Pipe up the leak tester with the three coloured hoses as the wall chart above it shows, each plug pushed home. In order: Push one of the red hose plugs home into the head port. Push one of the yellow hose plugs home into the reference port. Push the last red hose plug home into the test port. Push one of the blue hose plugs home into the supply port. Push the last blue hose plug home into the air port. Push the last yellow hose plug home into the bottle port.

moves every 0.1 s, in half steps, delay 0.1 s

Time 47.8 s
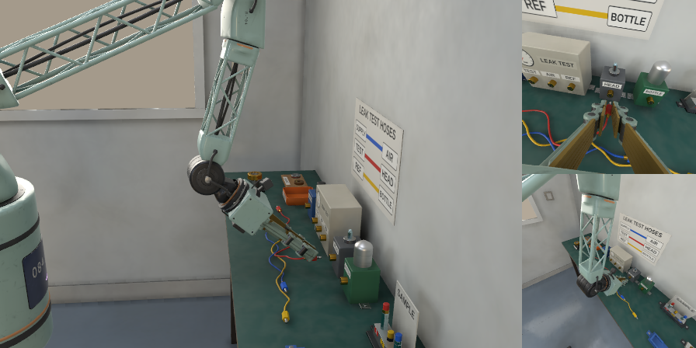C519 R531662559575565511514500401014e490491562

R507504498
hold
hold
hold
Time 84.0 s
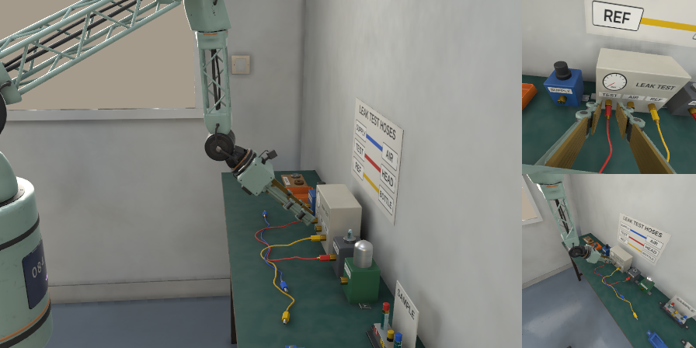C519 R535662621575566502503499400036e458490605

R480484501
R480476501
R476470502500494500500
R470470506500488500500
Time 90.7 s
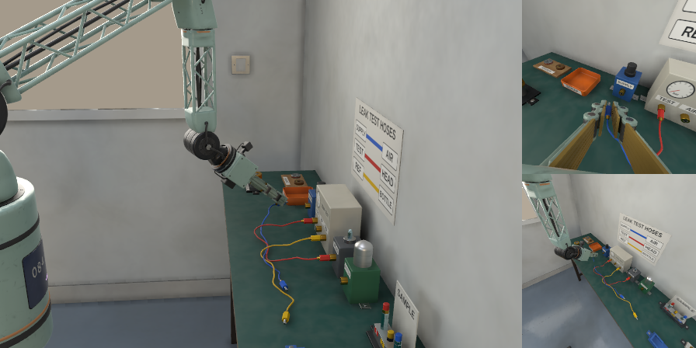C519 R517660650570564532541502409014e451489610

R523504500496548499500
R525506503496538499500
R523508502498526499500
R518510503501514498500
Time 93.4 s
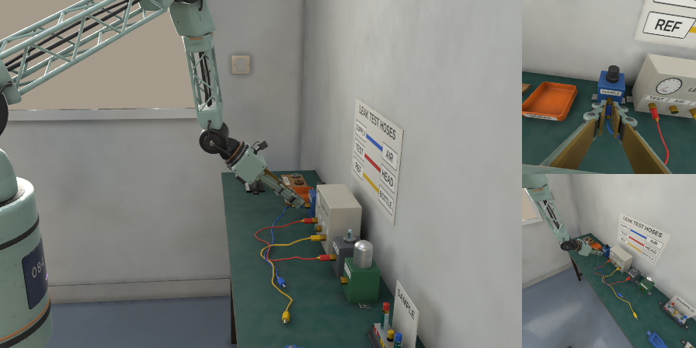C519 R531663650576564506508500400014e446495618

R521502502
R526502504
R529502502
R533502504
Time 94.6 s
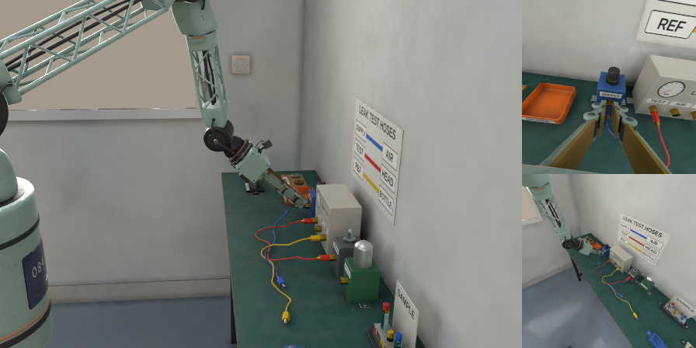C519 R533663651575566505507499400014e447495617

R490500498
hold
R488500498
hold
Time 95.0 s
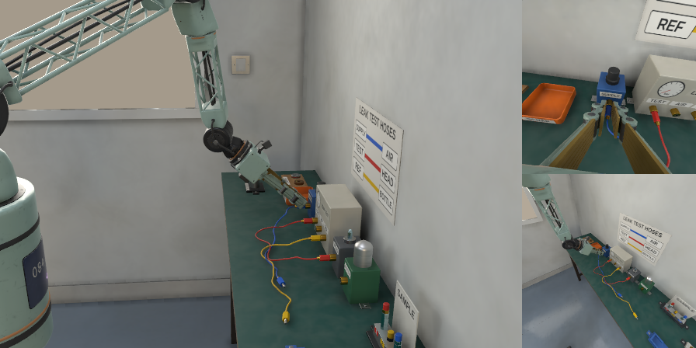C519 R533663651575565505507499400014e447495617

hold
R500498500500500500500
hold
hold
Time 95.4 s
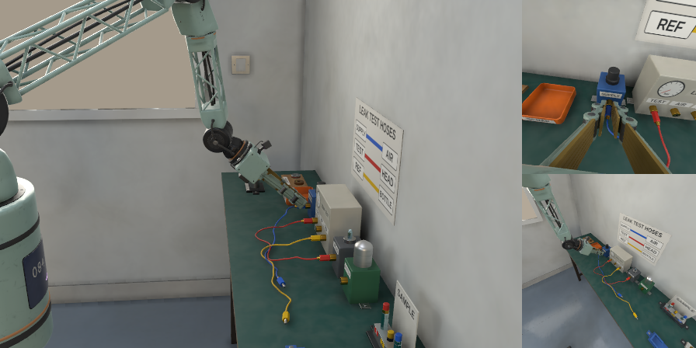C519 R533663651576565506508499400014e447495617

hold
hold
R497500501
hold
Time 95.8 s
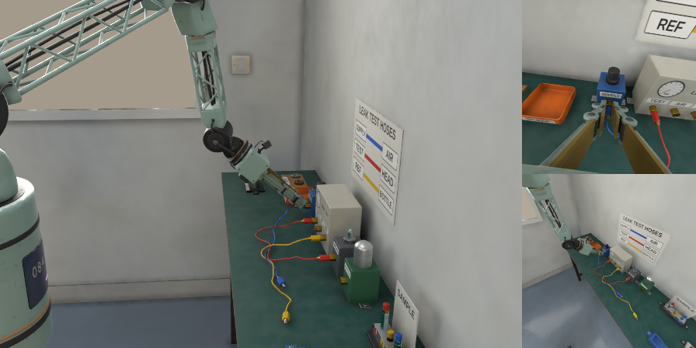C519 R533663651576565506508500400014e447495617

hold
R500500500503498499500
R498502499506494496500
hold
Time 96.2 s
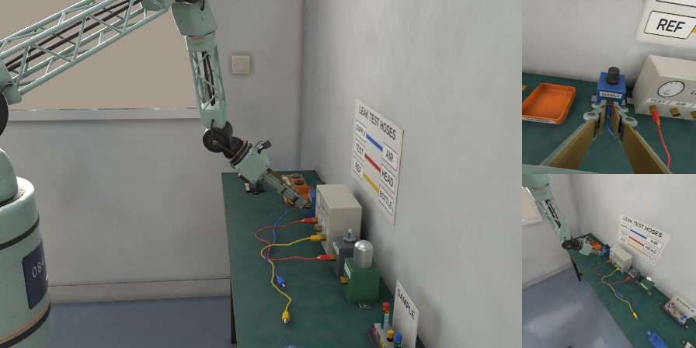C519 R533663651576564507509501400014e447495617

hold
hold
hold
hold
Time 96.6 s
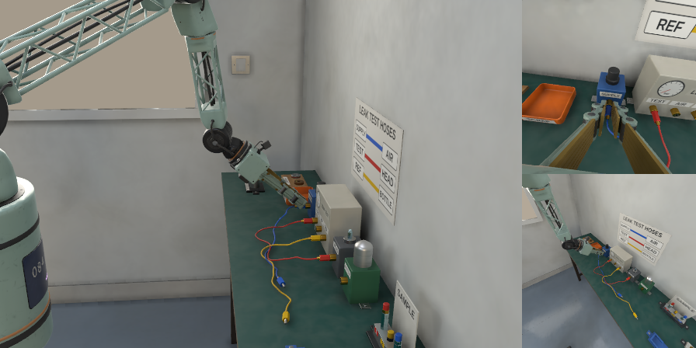C519 R533663651576564507508501400014e447496617

hold
R499500502497504501522
R499500502503496497500
hold
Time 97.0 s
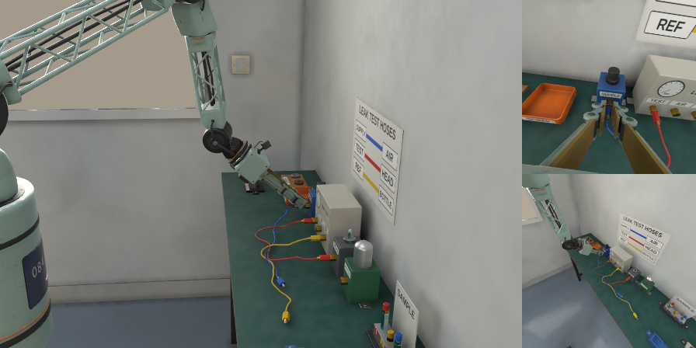C519 R533663651576565506508500400014e447495618

R501500498
hold
hold
R498498499499502502500
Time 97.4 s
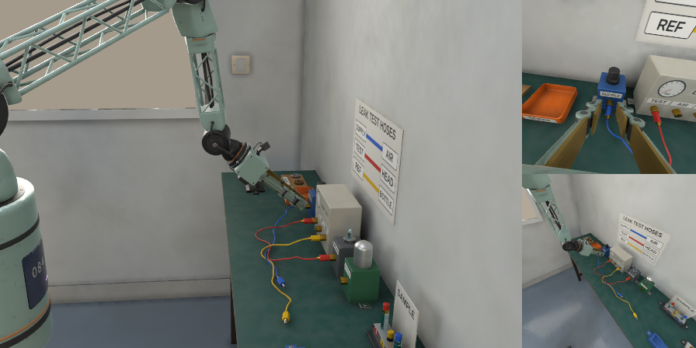C519 R532663651577564508510501401036e447496617

R491496501496504505500
R485488501496504505500
R481480499
R477474493499504502500
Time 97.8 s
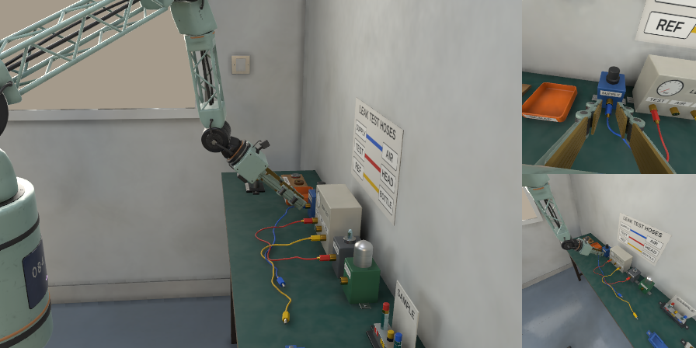C519 R531662651576565506508500400036e446494617

R472468483499506502500
R470470465499516502500
R471478435500528500500
R473488413498540499500
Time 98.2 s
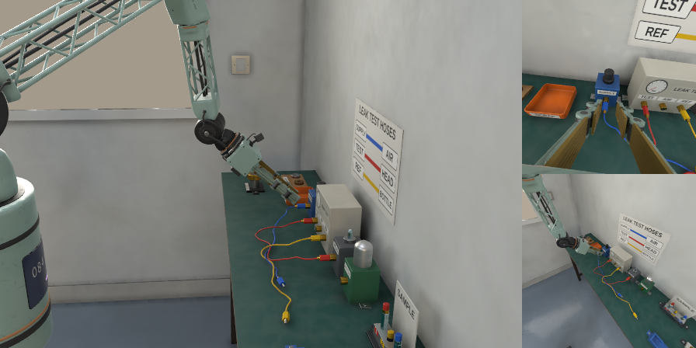C519 R525656647575566502503500400036e442487617

R473496391497548501500
R474500383497554501500
R478500378497556501500
R478502378497558501500
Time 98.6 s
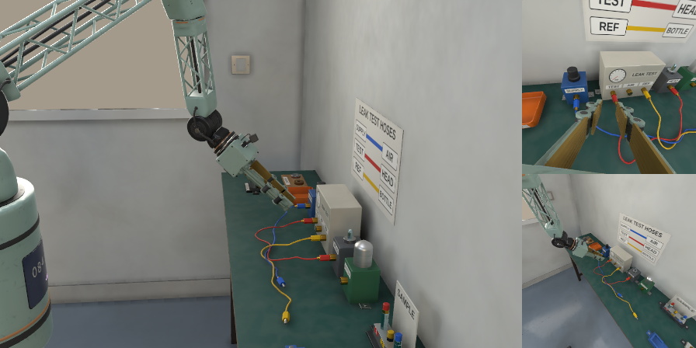C519 R520654626572567481474501404036e440484616

R479502376497558501500
R478502378496556500500
R480500379495556502500
R480502379497556503500
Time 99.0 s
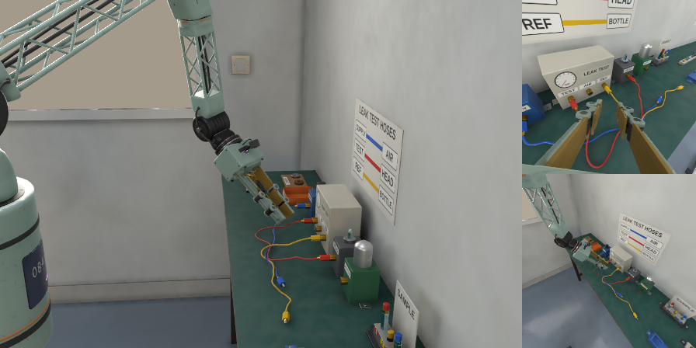C519 R516654601560567456440501420036e445484613

R480504379497556501500
R481506377497556501500
R481512377497556501500
R482516384499552502500
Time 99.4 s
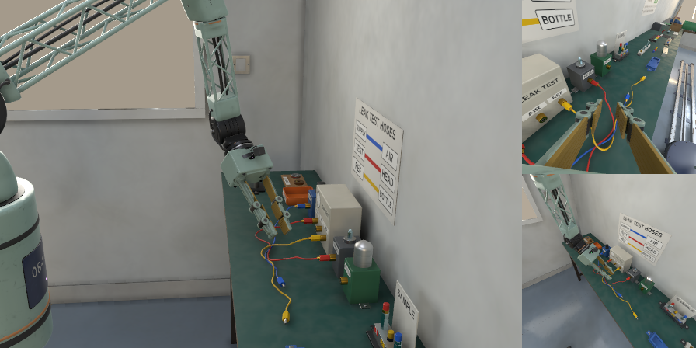C519 R512655577539567437415501448036e455485604

R484518402499544502500
R490514426497534501500
R494508455497522501500
R497504480
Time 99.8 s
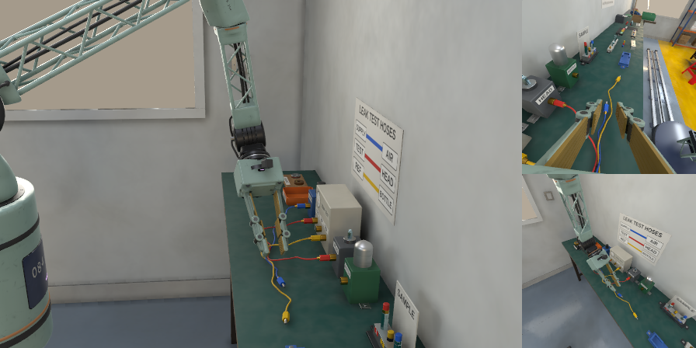C519 R509658556518568428403500476036e467488594

hold
hold
hold
hold
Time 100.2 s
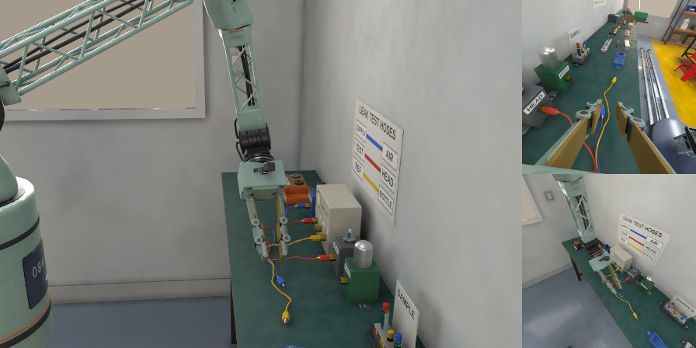C519 R509658554514567427402499480036e469489592

hold
R501504496500498500488
R507508492500494500500
R513518488498488499500
R517528483498484499500
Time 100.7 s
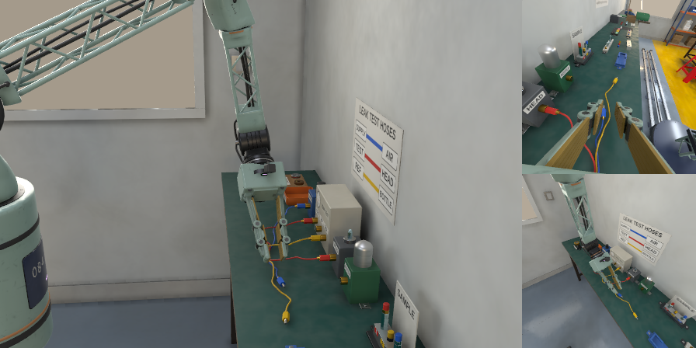C519 R510659553516567428403499478025e470489592

R515536482498484499500
R515538484499484497500
R510536491
R504532495501494498500
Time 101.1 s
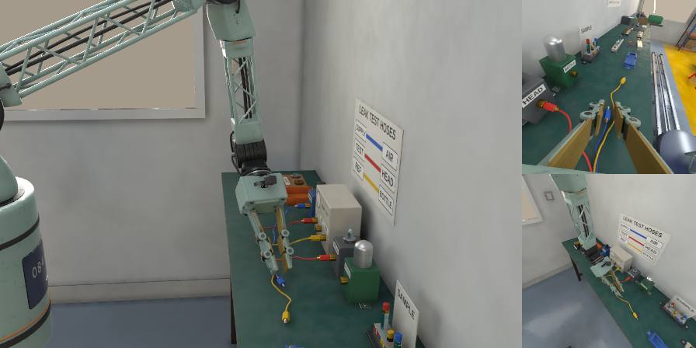C519 R513667549524566429405500467024e472495593

R503522499
R500512500
R505506504
R509504504
